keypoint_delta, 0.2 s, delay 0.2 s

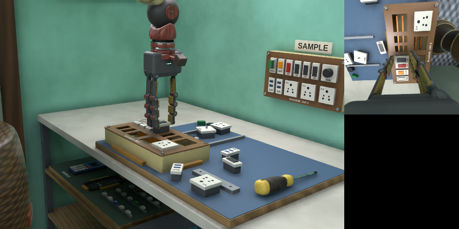R -21 276 1033, 1 100 0, -80 1 -60, 47. Camera 380, 1 25 97, 100 -2 0

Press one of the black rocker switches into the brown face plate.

R500518500492499495507499505
